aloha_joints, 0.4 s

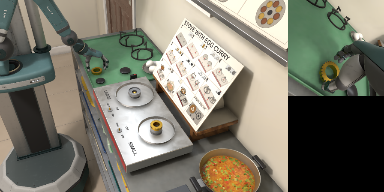R joints -89 18 141 -16 0, 55 420 33, 0 1 -100, 3 100 1, 68, tips 15 6 125, 21 88 125, 4 89 125. Torso joints 611. Base. Camera 1341 178 887, -72 29 -63, 37 93 0
[-1.545, 0.309, 2.453, -0.272, 0.002, 0.71, 0.015, 0.006, 0.125, 0.021, 0.088, 0.125, 0.004, 0.089, 0.125, 0.611, 0.000, 0.000, 0.000]

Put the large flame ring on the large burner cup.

[-1.545, 0.346, 2.453, -0.310, 0.002, 0.71, 0.015, 0.005, 0.125, 0.021, 0.089, 0.125, 0.004, 0.088, 0.126, 0.611, 0.000, 0.000, 0.000]
